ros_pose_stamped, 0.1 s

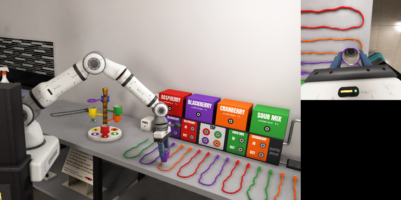R 71 -662 935, -8 -15 -98, -88 47 0, 53. Base. Camera -1110 -522 1518, 97 -5 -26, -4 -100 5
pose: {position: {x: 0.0714, y: -0.6625, z: 0.9346}, orientation: {x: 0.513, y: -0.854, z: 0.046, w: 0.074}}
gripper: {position: 0.0526}
base: {forward: 0.0000, left: 0.0000, turn_left: 0.000}

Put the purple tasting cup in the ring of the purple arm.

pose: {position: {x: 0.0993, y: -0.6208, z: 0.9704}, orientation: {x: 0.501, y: -0.861, z: 0.045, w: 0.074}}
gripper: {position: 0.0428}
base: {forward: -0.0001, left: 0.0000, turn_left: 0.000}
